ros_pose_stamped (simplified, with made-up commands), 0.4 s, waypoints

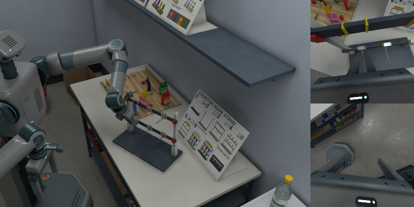R 354 -409 1014, 0 0 -100, 0 -100 0, 128. L 593 134 892, 25 41 -88, 86 -52 0, 20. Base. Camera 876 -1140 1999, -10 80 -60, 99 12 0
right_pose: {position: {x: 0.3537, y: -0.4091, z: 1.0138}, orientation: {x: -1.000, y: 0.000, z: 0.001, w: 0.000}}
right_gripper: {position: 0.1280}
left_pose: {position: {x: 0.5930, y: 0.1345, z: 0.8918}, orientation: {x: -0.844, y: -0.477, z: -0.214, w: 0.119}}
left_gripper: {position: 0.0204}
base: {forward: 0.0000, left: 0.0000, turn_left: 0.000}

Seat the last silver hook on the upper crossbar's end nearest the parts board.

right_pose: {position: {x: 0.3537, y: -0.4086, z: 1.0138}, orientation: {x: -1.000, y: 0.000, z: 0.001, w: 0.000}}
left_pose: {position: {x: 0.5296, y: 0.1579, z: 0.9388}, orientation: {x: -0.845, y: -0.478, z: -0.207, w: 0.116}}
